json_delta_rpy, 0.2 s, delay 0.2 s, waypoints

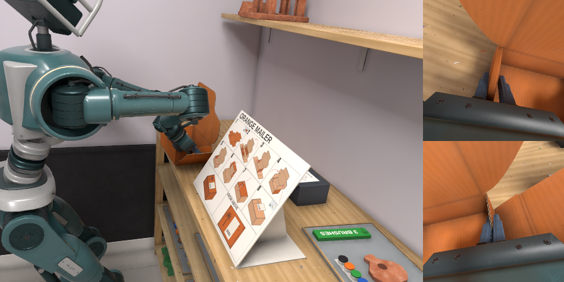R 539 -33 854, 71 -13 -69, -18 -98 0, 3. L 568 179 850, 57 -10 -82, -16 -99 0, 21. Base. Camera -115 -1083 1408, 51 77 -37, 85 -53 8

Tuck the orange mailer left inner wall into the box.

{"right": {"position": {"x": -1.0, "y": -0.5, "z": -11.2}, "rotation": {"roll": -0.1, "pitch": 0.1, "yaw": 0.0}, "grip": 0.05}, "left": {"position": {"x": 1.6, "y": 3.9, "z": -7.0}, "rotation": {"roll": 0.2, "pitch": 0.7, "yaw": 0.2}, "grip": 0.11}, "base": {"forward": 0.0, "left": -0.2, "turn_left": 0.0}}
